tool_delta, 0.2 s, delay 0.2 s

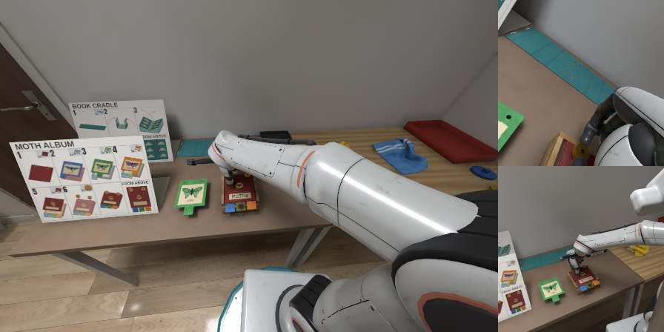R -76 530 469, 1 100 0, -3 0 100, 8, tips 24 46 154, 25 87 155, 9 64 89, -14 61 80, -31 59 72. Base. Camera 594, 0 70 71, 100 0 0

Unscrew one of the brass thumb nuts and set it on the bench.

R499501496499501498492t501508497i501493497m500500500r499500500l501500500 B500500500
